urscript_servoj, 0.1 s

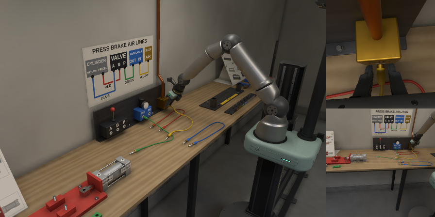R joints 90 40 2 99 -6 12 6, 49 -649 906, 0 -49 -87, -100 0 0, 25. Torso joints 526. Camera 1304 294 1598, -71 -56 -42, -62 78 2
servoj([1.5778, 0.6929, 0.0298, 1.7205, -0.0987, 0.2166, 0.0993])
rq_move(197)
set_torso([0.526])

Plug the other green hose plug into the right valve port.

servoj([1.5774, 0.6828, 0.0298, 1.7252, -0.0979, 0.2223, 0.0990])
